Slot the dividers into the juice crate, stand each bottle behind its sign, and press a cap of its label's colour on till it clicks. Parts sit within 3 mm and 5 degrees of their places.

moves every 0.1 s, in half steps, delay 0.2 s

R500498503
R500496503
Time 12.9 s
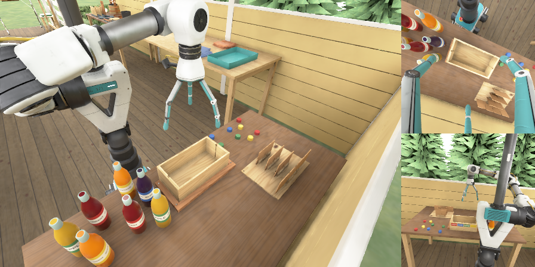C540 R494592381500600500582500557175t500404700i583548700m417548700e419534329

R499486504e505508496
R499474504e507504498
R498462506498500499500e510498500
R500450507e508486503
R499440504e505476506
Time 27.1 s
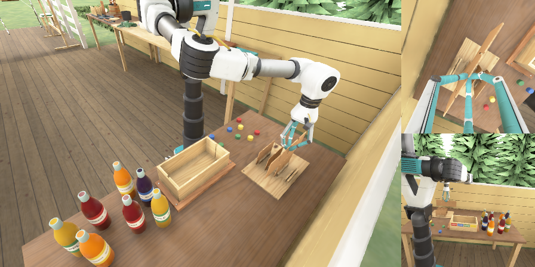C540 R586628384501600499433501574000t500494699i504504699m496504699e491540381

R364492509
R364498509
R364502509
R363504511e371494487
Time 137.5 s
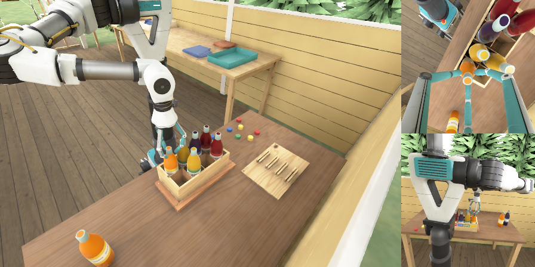C540 R472630376500600500567500426036t500475699i521512700m479512699e382538368

R498440499
R491450486
R476470465e469476505
R459486438
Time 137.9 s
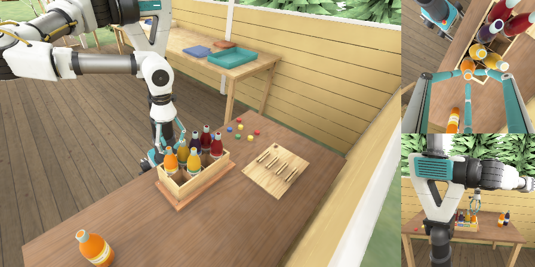C540 R471622376500600500567499426036t500475700i521512700m479512699e381535368

R443496411
R432498396
R428500388
R428498385
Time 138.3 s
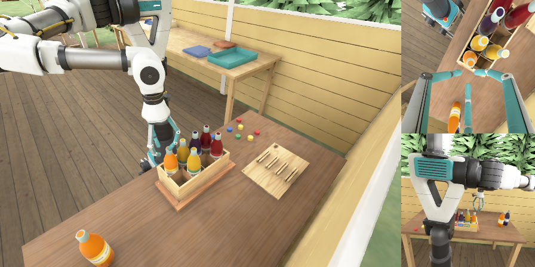C540 R465619365500600500567500426036t500475700i521512700m479512699e373532370

R428498385e457490515
R428498385e466490512
R428496385e473490510
R427496387
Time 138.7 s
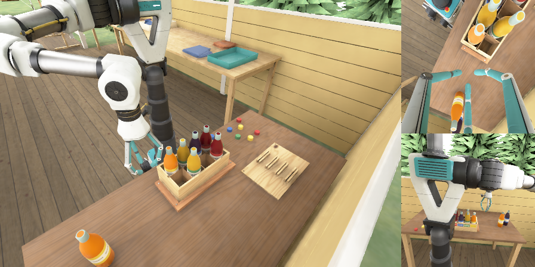C540 R453620346500600500567500426036t500475700i521512700m479512699e365531372

R427494387
R425492386
R426492384
R428496388
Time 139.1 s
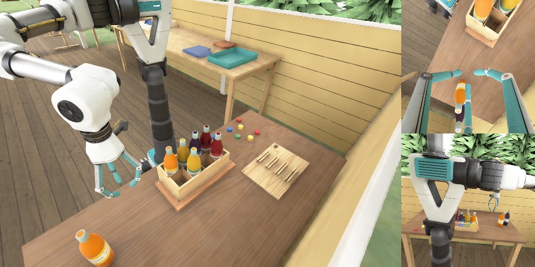C540 R441619326500600501567500426036t500475700i521512700m479512699e362530373

R434502394e525500489
R442508410
R457514434
R474516461
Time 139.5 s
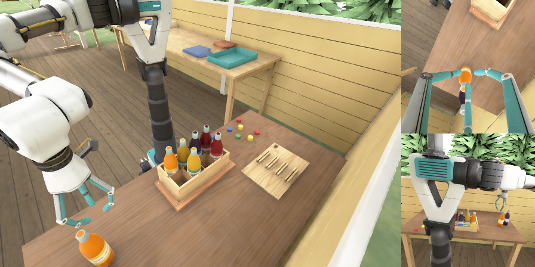C540 R429620307500600501567500426036t500475700i521512700m479512699e365530372

R486510482
hold
R499498502
hold
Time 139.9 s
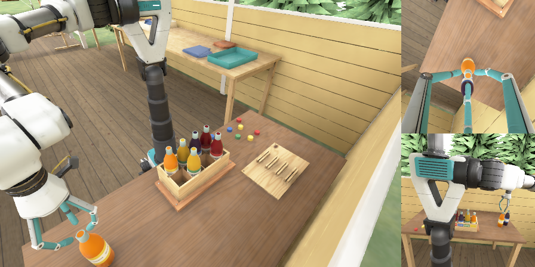C540 R424622300500600500567500426036t500475700i521512700m479512699e367531371

hold
R502510504
R502524504
R502534504
